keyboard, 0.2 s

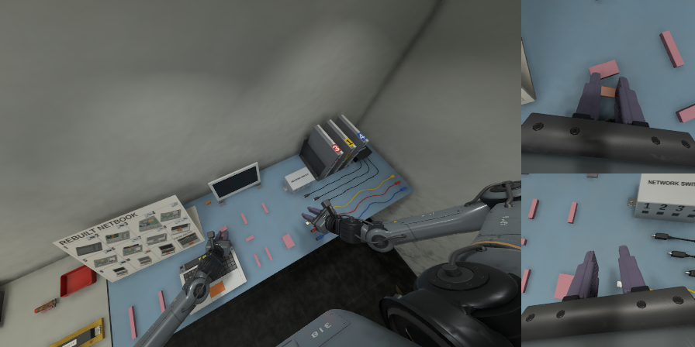R 209 764 200, -47 74 48, 71 0 70, 30. L -180 880 126, 2 75 66, 100 0 -3, 23. Base. Camera 902, 0 89 46, 100 0 0

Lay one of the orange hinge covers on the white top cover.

L> r7 x23
